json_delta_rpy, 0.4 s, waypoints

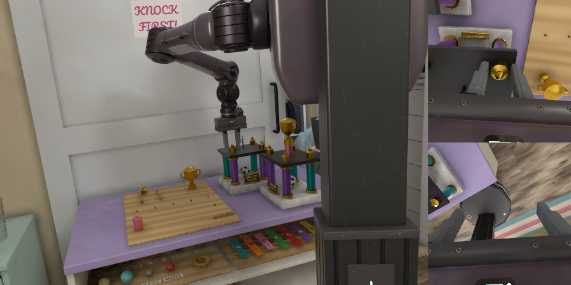R 407 -177 335, 0 0 -100, 0 -100 0, 110. L 487 288 172, 0 0 -100, -38 93 0, 33. Base. Camera -740 181 459, 97 14 -21, 12 -99 -9

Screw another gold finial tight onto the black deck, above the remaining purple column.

{"right": {"position": {"x": 0.0, "y": 0.0, "z": -0.1}}, "left": {"position": {"x": 0.2, "y": 0.4, "z": 0.2}, "rotation": {"roll": 0.0, "pitch": 0.1, "yaw": 13.0}, "grip": 0.12}}
